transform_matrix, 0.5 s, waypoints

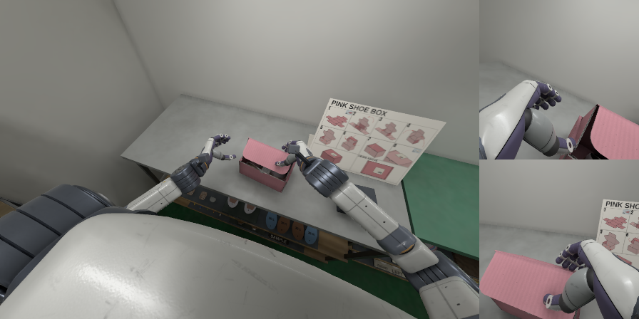R 498 -1 1051, 18 55 -81, 98 -14 12, 58, tips 16 10 125, 21 83 125, 4 83 125, -12 84 122, -28 86 109. L 482 204 1028, 64 -61 -48, -75 -62 -22, 69, tips 15 -5 124, 21 -89 125, 4 -89 125, -13 -89 122, -28 -91 109. Base. Head 21 56. Camera 116 25 1534, 53 20 -83, 35 -94 0
right matrix: 0.051 0.983 0.179 0.498 0.819 -0.144 0.555 -0.001 0.571 0.118 -0.813 1.051; gripper: 0.058; thumb: 0.016 0.010 0.125; index: 0.021 0.083 0.125; middle: 0.004 0.083 0.125; ring: -0.012 0.084 0.122; little: -0.028 0.086 0.109
left matrix: 0.164 -0.754 0.636 0.482 -0.500 -0.619 -0.606 0.204 0.850 -0.219 -0.479 1.028; gripper: 0.069; thumb: 0.015 -0.005 0.124; index: 0.021 -0.089 0.125; middle: 0.004 -0.089 0.125; ring: -0.013 -0.089 0.122; little: -0.028 -0.091 0.109
base: 0.000 0.000 0.000
head: 0.359 0.971

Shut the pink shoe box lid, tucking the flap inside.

right matrix: -0.004 0.966 0.259 0.510 0.829 -0.142 0.541 -0.003 0.559 0.217 -0.800 1.017; thumb: 0.014 0.011 0.125; middle: 0.004 0.082 0.125; ring: -0.012 0.083 0.122
left matrix: -0.255 -0.906 0.337 0.503 -0.757 -0.030 -0.653 0.172 0.602 -0.421 -0.679 1.041; ring: -0.013 -0.090 0.122
